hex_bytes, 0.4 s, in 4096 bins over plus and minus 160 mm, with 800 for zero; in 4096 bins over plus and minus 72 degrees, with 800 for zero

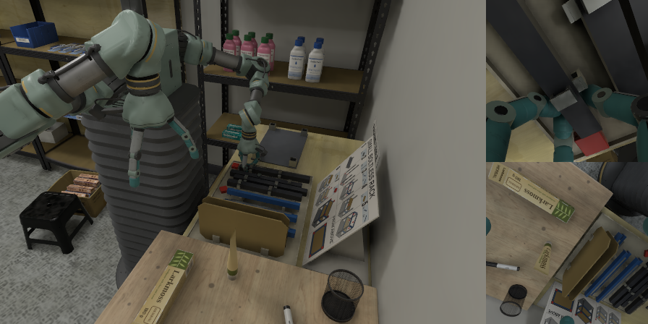R -176 363 538, 0 100 0, 26 0 97, 142, tips 0 -82 147, 71 41 147, -71 41 147. L 40 762 1071, 0 100 -1, -30 -1 -95, 14, tips 0 23 146, 6 -9 141, -7 -9 141. Base. Camera 781, 2 57 82, 100 -3 0

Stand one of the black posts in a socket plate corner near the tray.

7FC80480080080080000080080080080080080080080080089B7FB4CE7F985C800FFF8007EE7EE81E81580B7E0818807800800800
